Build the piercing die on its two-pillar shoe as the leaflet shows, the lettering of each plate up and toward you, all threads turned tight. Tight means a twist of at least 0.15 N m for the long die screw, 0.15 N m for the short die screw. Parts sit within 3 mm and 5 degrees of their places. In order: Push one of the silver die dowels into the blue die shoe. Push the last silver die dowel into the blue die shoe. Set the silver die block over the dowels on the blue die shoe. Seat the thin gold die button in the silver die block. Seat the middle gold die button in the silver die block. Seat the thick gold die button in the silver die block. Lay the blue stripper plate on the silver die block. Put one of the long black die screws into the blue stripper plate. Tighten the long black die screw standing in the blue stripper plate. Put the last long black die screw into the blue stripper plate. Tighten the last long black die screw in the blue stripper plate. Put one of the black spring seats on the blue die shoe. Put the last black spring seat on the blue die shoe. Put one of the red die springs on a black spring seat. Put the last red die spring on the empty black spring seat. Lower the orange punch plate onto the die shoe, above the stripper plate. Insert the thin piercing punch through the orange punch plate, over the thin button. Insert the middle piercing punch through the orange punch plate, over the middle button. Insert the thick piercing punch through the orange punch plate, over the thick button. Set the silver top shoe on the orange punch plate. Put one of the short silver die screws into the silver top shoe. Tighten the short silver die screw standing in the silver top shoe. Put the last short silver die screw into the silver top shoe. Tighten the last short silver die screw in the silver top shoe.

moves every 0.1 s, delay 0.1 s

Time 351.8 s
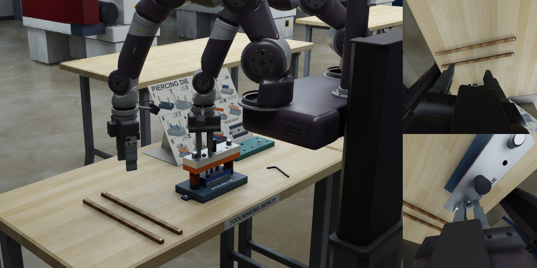C519 R499649632501600500600499508021e533531632 L447638590500600500460500592070e482521579

hold
R502500500
hold
hold
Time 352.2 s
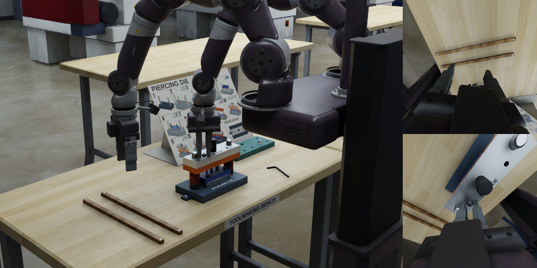C519 R498649632500600500600500508017e533531632 L447639590500600500460500592070e482521579

hold
hold
R503499501500475500500
R504499501500450500500
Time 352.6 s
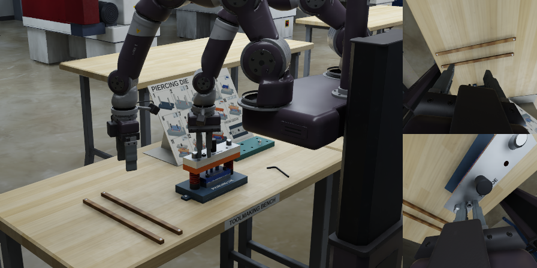C519 R498649632500600500599500513017e533531632 L447639590500600500460500592070e482521579

R504499501500441500500
R504499502500440500500
R504499503500440500500
R503499503500440500500
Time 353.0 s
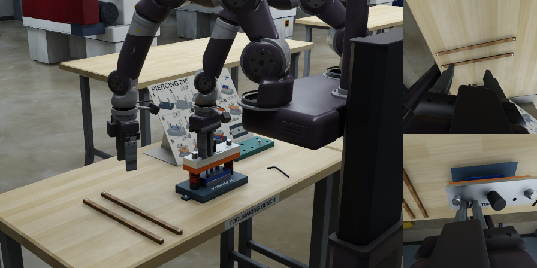C519 R499649633500600500554500584017e533531632 L447639590500600500460500592070e482521579

R502500503500440500500
R502500503500440500500
R501499503500440500500
R500499503500440500500
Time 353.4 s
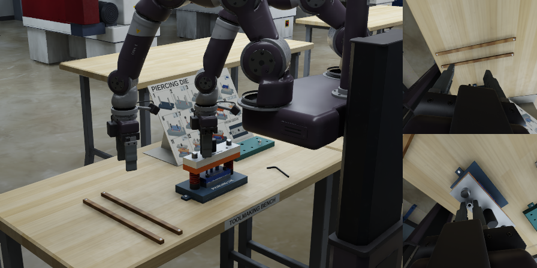C519 R500649634500600500468500595017e533531633 L447639590500600500460500592070e482521579

R500499502500440500500
R499499502500440500500
R498499501500440500500
R498499500500440500500
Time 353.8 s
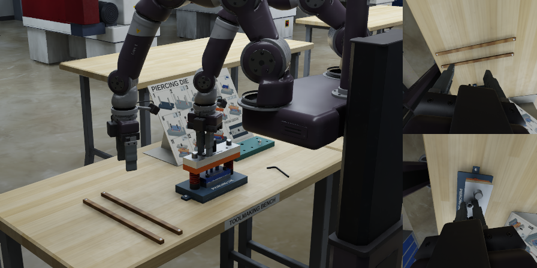C519 R499649635500600500406500534017e533531634 L447639590500600500460500592070e482521579

R498499500500440501500
R499499500500444501484
R500499500500465500500
R501499500500487500500
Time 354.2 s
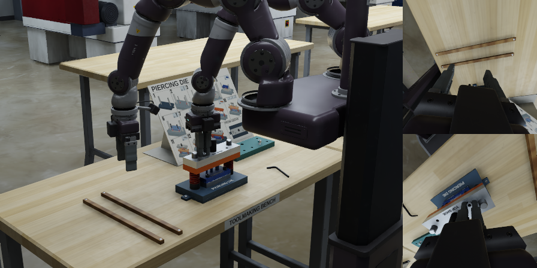C519 R498649635500600500411500454012e533531634 L447639590500600500460500592070e482521579

hold
R502499500500505500500
R503499500500526500500
R504499500501547500500
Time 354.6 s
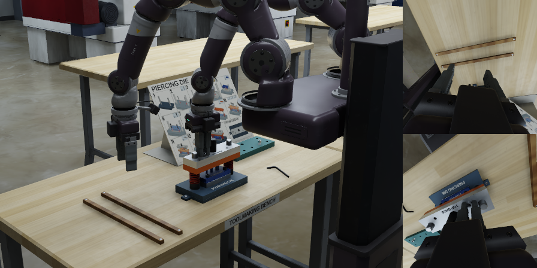C519 R498649635500600500410500456012e533531634 L447639590500600500460500592070e482521579

R505499500501557500500
R505499500500560500500
R505499499500560500500
R504499498500560500500
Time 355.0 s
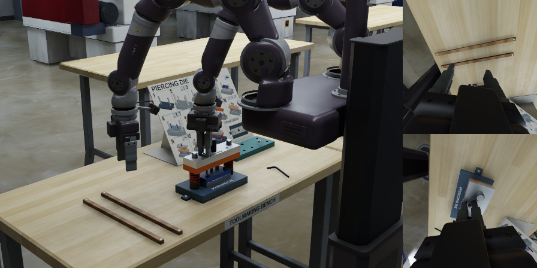C519 R499649635500600500408500538012e533531634 L447639590500600500460500592070e482521579

R504499498500560500500
R503499497500560500500
R502499497500560500500
R502499497500560500500
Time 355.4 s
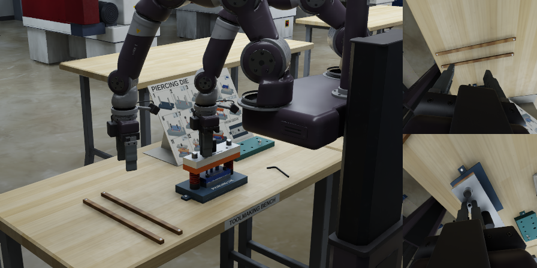C519 R500649634500600500472500596012e533531633 L447639590500600500460500592070e482521579

R501499497500560501500
R500499497500560501500
R500499498500560500500
R499499498500560500500
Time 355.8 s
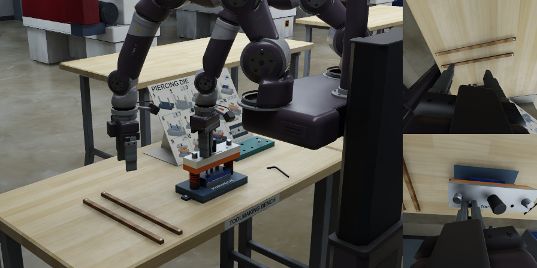C519 R500649633500600500558500582012e533531632 L447639590500600500460500592070e482521579

R499499499500560501500
R499499499500556501510
R500499500500535501505
hold
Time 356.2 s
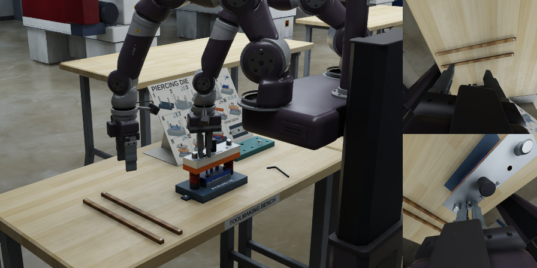C519 R499649632500600500599500513020e533531632 L447639590500600500460500592070e482521579

R501499500500502500500
R501499499500496500500
R502499500500475500500
R504499501500453500500
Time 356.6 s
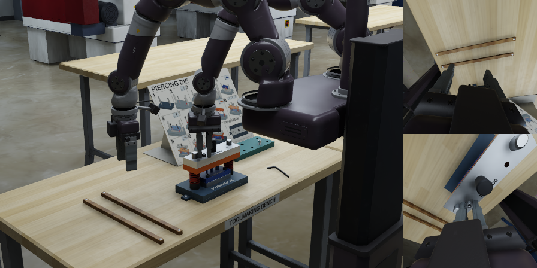C519 R498649632500600500599500515017e533531632 L447639590500600500460500592070e482521579

R504500502500442500500
R504500502500440500500
R504499502500440500500
R503499503500440500500
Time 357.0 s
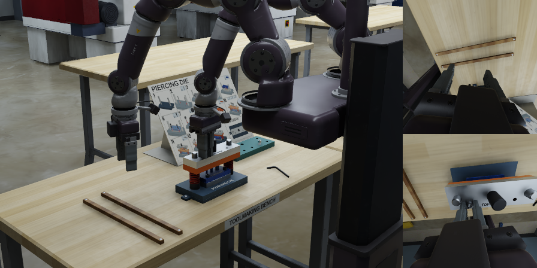C519 R500649633500600500554500584017e533531632 L447639590500600500460500592070e482521579

R502499503500440500500
R502499503500440500500
R501499503500440500500
R500500503500440500500
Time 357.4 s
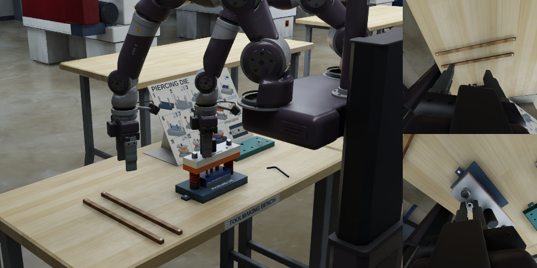C519 R500649634500600500468500595017e533531633 L447639590500600500460500592070e482521579

R499500502500440500500
R499499502500440500500
R499499501500440500500
R498499501500440500500
